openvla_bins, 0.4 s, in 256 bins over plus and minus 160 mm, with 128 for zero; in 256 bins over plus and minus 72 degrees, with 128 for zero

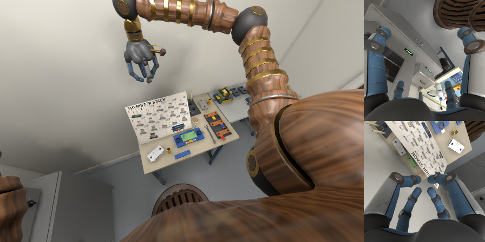R -185 -228 632, -1 54 84, -86 42 -28, 30, tips 0 -25 179, 25 0 179, 0 25 179, -25 0 179. L -522 343 168, 0 57 82, 93 -31 21, 195, tips 0 110 179, 110 0 179, 0 -110 179, -110 0 179. Base. Head -22 55. Camera 849, 0 -57 -82

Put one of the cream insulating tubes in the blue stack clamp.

181 119 180 131 120 118 39 128 128 128 128 128 128 128 128 128 128 128 128 128 128 128 128 128 128 255 128 128 128 128 128 128 128 128 128 128 128 128 128 128 128 128 128
